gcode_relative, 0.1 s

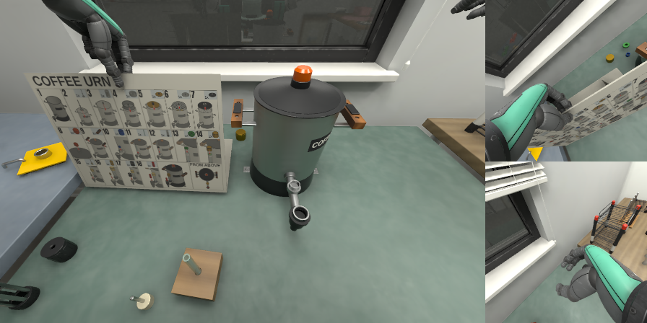R 623 -377 1135, 54 35 -77, 43 -90 -11, 35, tips 15 22 125, 24 71 126, 7 72 125, -10 40 66, -21 39 60. L 574 272 1028, -27 0 -96, -96 0 27, 0, tips 15 -41 124, 25 -53 125, 5 -54 125, -10 -42 56, -22 -42 51. Base. Head 2 30. Camera 209 3 1169, 69 3 -72, 3 -100 -1

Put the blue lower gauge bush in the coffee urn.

T2 G91 G1 X-0.5 Y0.1 Z0.2
